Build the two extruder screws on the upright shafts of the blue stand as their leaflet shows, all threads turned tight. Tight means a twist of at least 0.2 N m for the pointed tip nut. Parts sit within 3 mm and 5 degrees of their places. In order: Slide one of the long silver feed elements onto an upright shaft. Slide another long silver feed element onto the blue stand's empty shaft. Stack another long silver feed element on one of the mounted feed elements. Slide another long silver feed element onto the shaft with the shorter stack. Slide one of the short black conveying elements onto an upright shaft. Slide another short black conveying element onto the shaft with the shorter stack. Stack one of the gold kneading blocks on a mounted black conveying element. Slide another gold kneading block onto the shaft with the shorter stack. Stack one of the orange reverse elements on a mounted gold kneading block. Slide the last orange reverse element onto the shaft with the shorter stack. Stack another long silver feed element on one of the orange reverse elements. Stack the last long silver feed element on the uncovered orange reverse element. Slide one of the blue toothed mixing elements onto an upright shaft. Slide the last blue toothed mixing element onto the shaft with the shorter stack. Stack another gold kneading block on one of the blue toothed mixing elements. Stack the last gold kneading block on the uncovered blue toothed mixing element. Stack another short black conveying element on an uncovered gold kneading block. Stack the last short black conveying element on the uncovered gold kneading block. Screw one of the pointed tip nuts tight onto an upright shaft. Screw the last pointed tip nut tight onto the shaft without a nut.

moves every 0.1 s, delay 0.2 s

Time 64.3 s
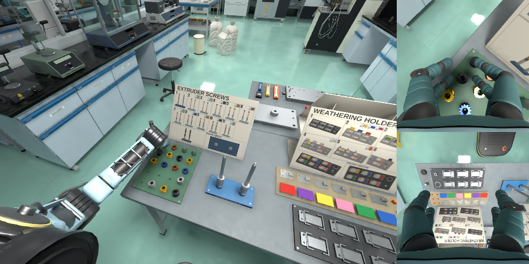C546 R626566272500600500405500532112t519434631i519566631m481566631r481434631e617528197 L450657383479581555594500535036t519527631i519474631m481473631r481526631e421612287 E519546

L500499499
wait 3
L500510499
L500520499
L499524499
L499520499
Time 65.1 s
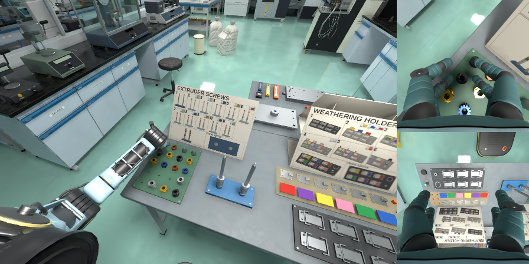C546 R626566272500600500405500532112t519434631i519566631m481566631r481434631e617528198 L450659383479581555594500535036t519527631i519474631m481473631r481526631e421612287 E519546

L499513499
L499508499
hold
hold
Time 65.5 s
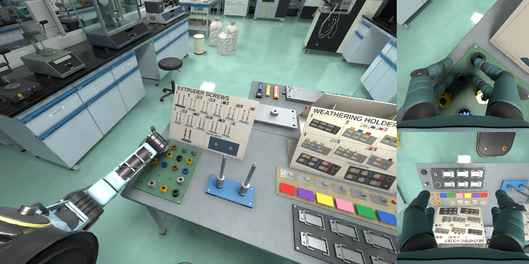C546 R626566272500600500405500532112t519434631i519566631m481566631r481434631e617528197 L450666383479581555594500535036t519527631i519474631m481473631r481526631e423613287 E519546

hold
Lm500508500r500492500
hold
Lm500509500r500492500
Lm500509499r500492500
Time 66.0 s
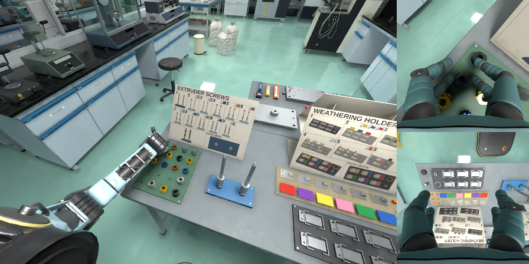C546 R626566272500600500405500532112t519434631i519566631m481566631r481434631e617528197 L450666383479581555594500535036t519527631i519474631m481477631r481523631e423613286 E519546

Lm500509499r500491500
Lm500510498r500490499
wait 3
L499494500
L500486499
L504473497500502500500e492495502
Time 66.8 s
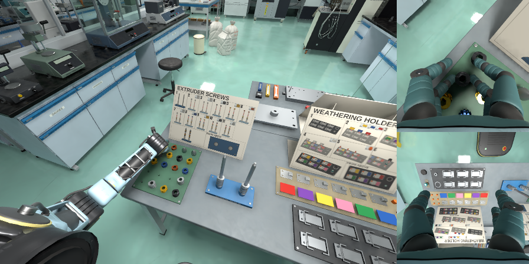C546 R626566272500600500405500532112t519434631i519566631m481566631r481434631e617528198 L450666383479581555594500535036t519527631i519474631m481479633r481520633e423613287 E519546

L510462492500504500500e490494502
L522455485500509500500e490495501
L535454477500513500500e493498499
L544456472500516500500e497499500
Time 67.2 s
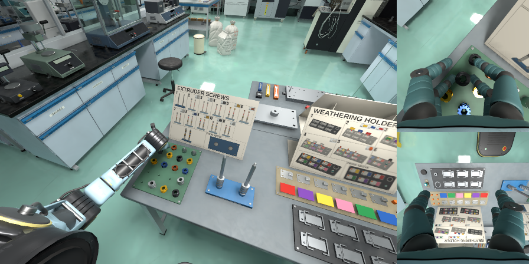C546 R626566272500600500405500532112t519434631i519566631m481566631r481434631e617528197 L451658382480581556594500533036t519527631i519474631m481479633r481521633e421612287 E519546

L548459469499517500500e502500502
L549461468499518500500e506500504
L550462467499518500500e510501507
L550462467500518499500e514501510
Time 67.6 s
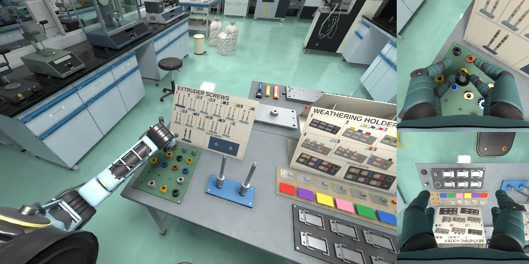C546 R626566272500600500405500532112t519434631i519566631m481566631r481434631e617528198 L466642373491581558599500516036t519527631i519474631m481479633r481521633e419611287 E519546

L550461467500518499500e518501513
L550461467500518500500e523500515
L550461467499518500500e528498517
L550462468499517500500e532497518
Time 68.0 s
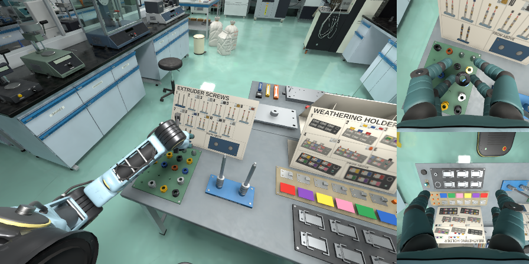C546 R626566272500600500405500532112t519434631i519566631m481566631r481434631e617528198 L485628361504581559600500493036t519527631i519474631m481479633r481521633e423612289 E519546

L550462467499517499500e536495519
L551463467500518499500
L550467467500518500500
L545477471500515500500
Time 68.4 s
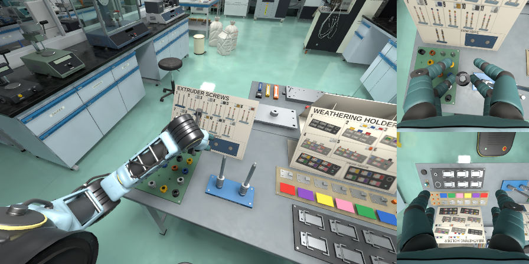C546 R626566272500600500405500532112t519434631i519566631m481566631r481434631e617528198 L503614349516581556596500472036t519527631i519474631m481479633r481521633e434611296 E519546

L537487477500511500500
L525495485499507499500
L514498491
hold
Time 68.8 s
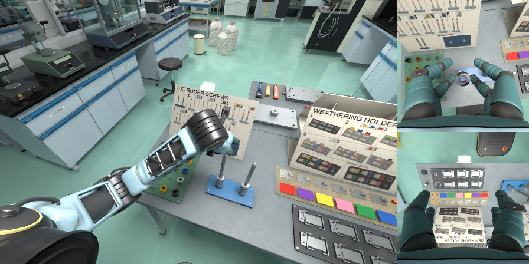C546 R626566272500600500405500532112t519434631i519566631m481566631r481434631e617528198 L520605339526581553589501455036t519527631i519474631m481479633r481521633e448609300 E519546

hold
hold
hold
hold
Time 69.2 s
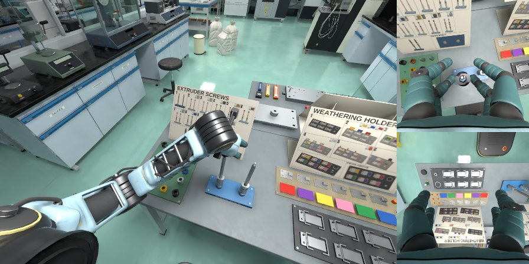C546 R626566272500600500405500532112t519434631i519566631m481566631r481434631e617528198 L524605337528581551588500452036t519527631i519474631m481479633r481521633e451609300 E519546

L499503500500501500500
L498507501
L498510501
L498511500501501500500e492502498
L499512499e492502498
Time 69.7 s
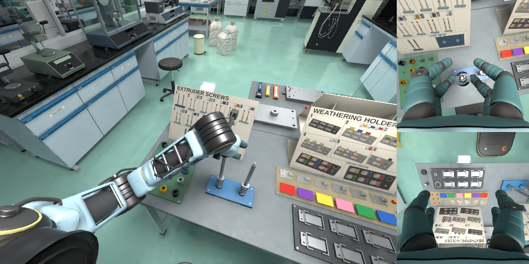C546 R626566272500600500405500532112t519434631i519566631m481566631r481434631e617528198 L524607337528581551587500451036t519527631i519474631m481479633r481521633e450609300 E519546

L499513499
L499513499500499499500
L498514499500498499500
L498519499
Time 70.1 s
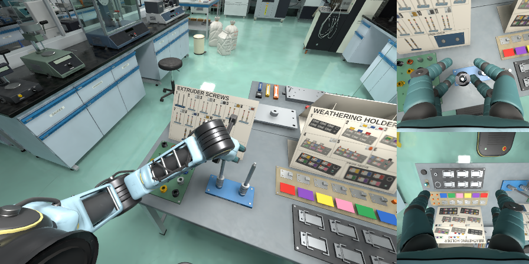C546 R626566272500600500405500532112t519434631i519566631m481566631r481434631e617528198 L525611337529581551587501450036t519527631i519474631m481479633r481521633e447610298 E519546

L498524499501499500500
L498528498507500496500
L497529497513500492500
L496529495518500490500e463508478
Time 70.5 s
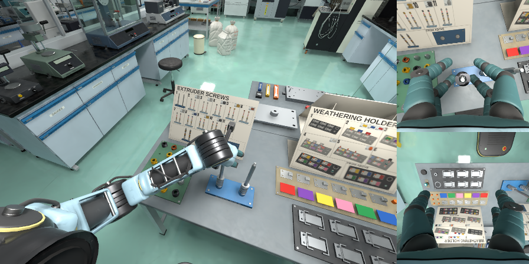C546 R626566272500600500405500532112t519434631i519566631m481566631r481434631e617528198 L524619337528580553588500452036t519527631i519474631m481479633r481520633e444612295 E519546

L496528495519500490500
L497529496516500491500
L498529497512501493500
L498529497
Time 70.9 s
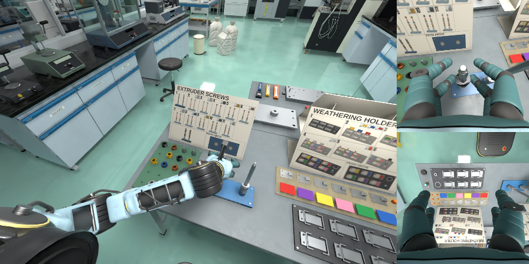C546 R626566272500600500405500532112t519434631i519566631m481566631r481434631e617528198 L524629337536564568588500453036t519527631i519474631m481479633r481520633e433616288 E519546

L498527498
L499524498501500499500e497501495
L499519499
L499513499
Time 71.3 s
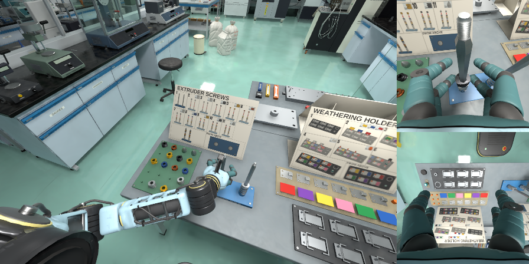C546 R626566272500600500405500532112t519434631i519566631m481566631r481434631e617528198 L524640336540556573588500452036t519527631i519474631m481479633r481520633e427617282 E519546

L499507499
L499503499
hold
hold
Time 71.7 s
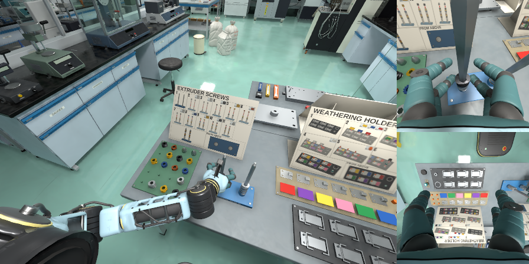C546 R626566272500600500405500532112t519434631i519566631m481566631r481434631e617528198 L524644336540556573588500452036t519527631i519474631m481479633r481520633e427617281 E519546

L499500499m500505499r500495499
L499499499m500499500r500499500
Lt500502500i500498500m500498500r500502500
Lt500505500i500495500m500496500r500504500
Lt500507500i500493500m500488499r500512498
Lt500502500i500497500m500490498r500512498
Lm500495498r500507498
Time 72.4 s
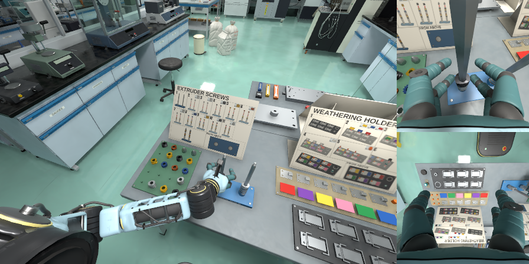C546 R626566272500600500405500532112t519434631i519566631m481566631r481434631e617528198 L524644336540556573588500452042t519530631i519471631m481476633r481523634e427617281 E519546

L497498498t500495500i500505500m500504499r500497499
L491495489499500501500t500499500i500501500m500502500r500497499
L481491480498500501500t500493499i500511498m500511498r500488498
L465489479497500502500t500499500i500502500m500502500r500498500e468490493
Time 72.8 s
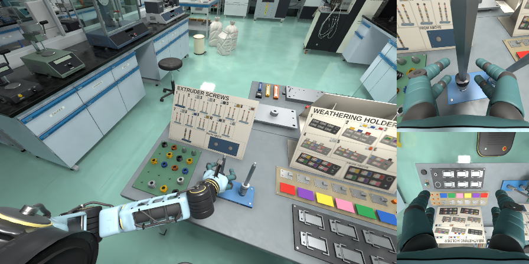C546 R626566272500600500405500532112t519434631i519566631m481566631r481434631e617528198 L523644336540556573588500452042t519529631i519471631m481470631r481530632e427617281 E519546

L452489488496499502500t500491498i500514497m500514497r500487497e456481498
L449495513496499502500t500500501i500498501m500498501r500502501e456473508
L453503537495499503500
L456508554495499503500i500494501m500494501r500506501
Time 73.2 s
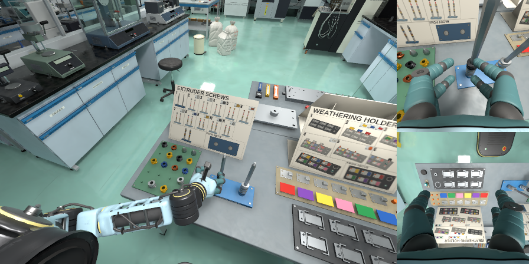C546 R626566272500600500405500532112t519434631i519566631m481566631r481434631e617528198 L511640330538560570588500452028t519523630i519479630m481479630r481521630e416614279 E519546

L457510558495499503500
L456510556496499502500e479470518
L455511555496499502500
L454511554495499503500
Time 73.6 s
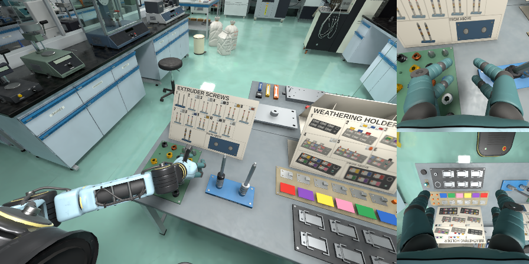C546 R626566272500600500405500532112t519434631i519566631m481566631r481434631e617528198 L495644348536566567588500453036t519526632i519474631m481474631r481526631e405603284 E519546

L454512554495500503500
L455512555495500503500
L455512555496499502500
L455513554496499502500
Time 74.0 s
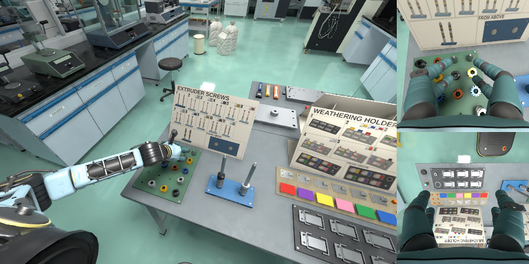C546 R626566272500600500405500532112t519434631i519566631m481566631r481434631e617528198 L479649369533571562588500453036t519526632i519474631m481474631r481527631e400594290 E519546

L457514551496499502500
L464513543496500502500
L473511532497500502500
L484508519e510498511
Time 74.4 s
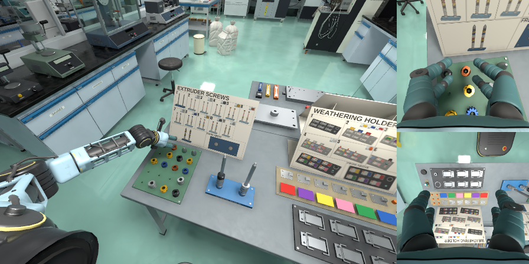C546 R626566272500600500405500532112t519434631i519566631m481566631r481434631e617528197 L463654389531575558589499454036t519526632i519474631m481474631r481527631e402590296 E519546

L491505508
L497502502
hold
L500500499
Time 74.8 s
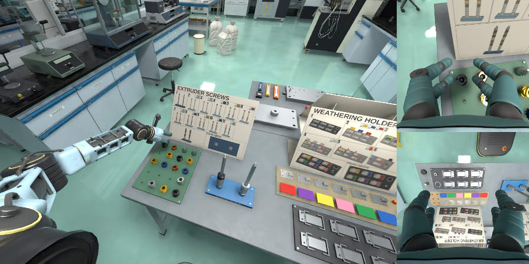C546 R626566271500600500405500532112t519434631i519566631m481566631r481434631e617528197 L457657396530577557589499454036t519526632i519474631m481474631r481527631e406590300 E519546

hold
hold
L500510498
L499519498
L499523498
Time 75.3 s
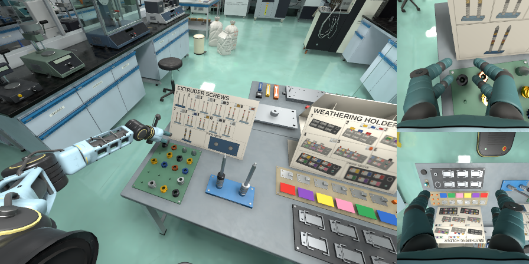C546 R626566272500600500405500532112t519434631i519566631m481566631r481434631e617528197 L457657396530577557589500454036t519526632i519474631m481474631r481527631e406590300 E519546

L499520499
L500514499
L500508499
hold
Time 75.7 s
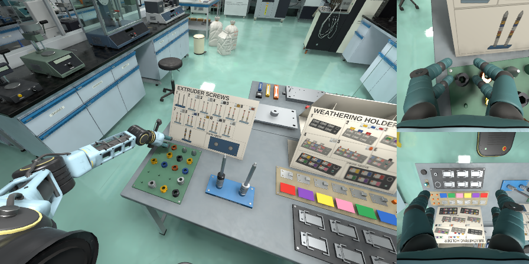C546 R626566272500600500405500532112t519434631i519566631m481566631r481434631e617528197 L457665396530577557589500454036t519526632i519474631m481474631r481527631e409593300 E519546

hold
hold
Lm500508500r500492500
hold
Lm500508500r500492500
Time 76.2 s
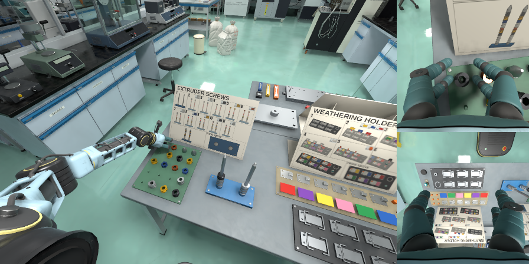C546 R626566272500600500405500532112t519434631i519566631m481566631r481434631e617528197 L457666396530577557589500454036t519526632i519474631m481474631r481526631e410594301 E519546

Lm500508500r500492500
Lm500508500r500492500
Lm500509499r500491499
Lm500510498r500488497
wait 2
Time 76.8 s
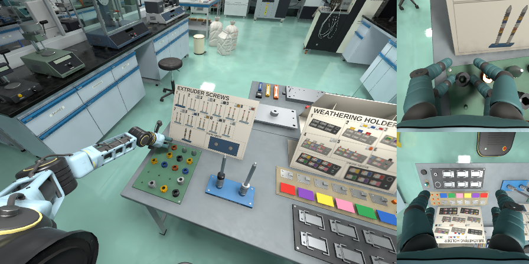C546 R626566272500600500405500532112t519434631i519566631m481566631r481434631e617528198 L457666396530577557589500454036t519526632i519474631m481479633r481520633e410594301 E519546

L499494500
L500486499
L504473496
L511462492500502500500
L523456483500505500500
L535456475500507500500
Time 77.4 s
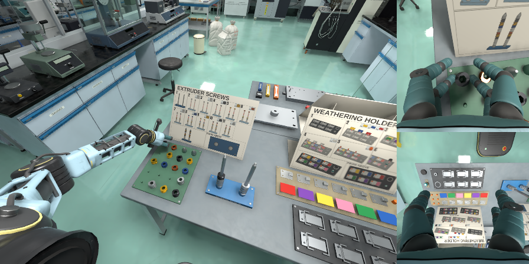C546 R626566271500600500405500532112t519434631i519566631m481566631r481434631e617528197 L457662395530577557589500454036t519526632i519474631m481479633r481520633e408592300 E519546

L545459469500509500500
L549463466500510500500e498493503
L551465465500510500500e502495505
L551465465500510500500e506498507
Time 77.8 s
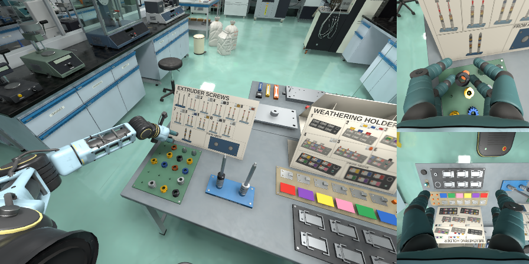C546 R626566272500600500405500532112t519434631i519566631m481566631r481434631e617528197 L468646388534577555585500448036t519526632i519474631m481479633r481520633e403588299 E519546

L551464465500510499500e510501509
L551464465499510499500e514503511
L551465465499510500500e519504514
L551465465500510500500e523504516
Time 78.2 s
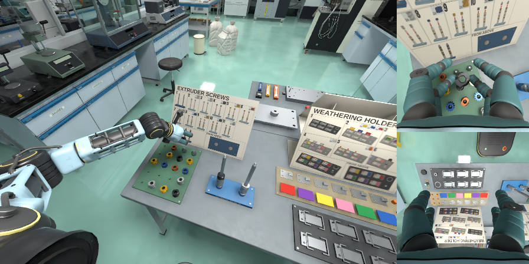C546 R626566272500600500405500532112t519434631i519566631m481566631r481434631e617528197 L487634375540576551578501438036t519526632i519474631m481479633r481520633e404587301 E519546

L551465464500510500500
L551464464500510499500
L551465464499510499500
L550466464499509499500
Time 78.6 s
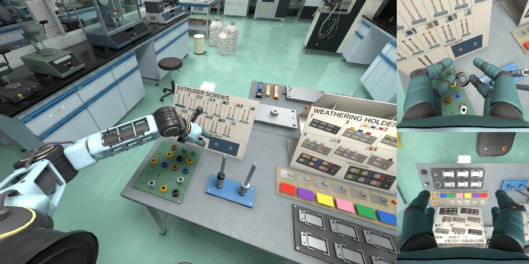C546 R626566272500600500405500532112t519434631i519566631m481566631r481434631e617528197 L506621363545577546570501429036t519526632i519474631m481479633r481520633e412588306 E519546

L550471462500509500500
L551476460500509500500e544499515
L551484456500510500500e545499512
L549490455500510499500e544501507
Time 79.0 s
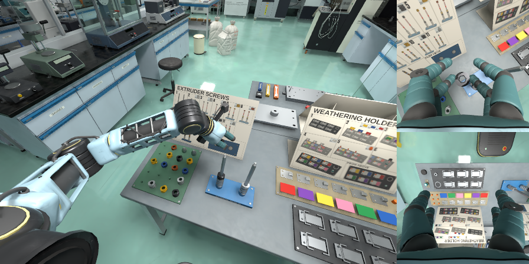C546 R626566272500600500405500532112t519434631i519566631m481566631r481434631e617528197 L525609349550577540561500421036t519526632i519474631m481479633r481520633e425590313 E519546

L541495459500508499500e538503503
L531498467500506499500
L519500478
L509500488
